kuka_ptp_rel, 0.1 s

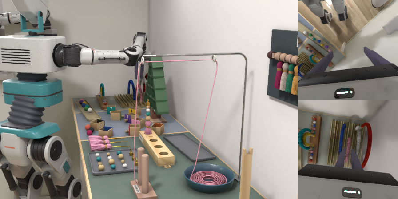R joints 82 41 -61 59 -102 92 -20, 639 -338 160, 23 16 -96, 57 -82 0, 21. L joints 127 40 -101 100 -61 98 -121, 420 180 289, 0 0 -100, 0 100 0, 128. Torso joints 333. Base. Camera -1427 -1182 548, 91 34 -23, 35 -94 0

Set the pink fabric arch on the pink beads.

R: PTP_REL {A1 -0.64, A2 0.12, A3 -0.06, A4 0.16, A5 -0.06, A6 -0.62, A7 -0.04}
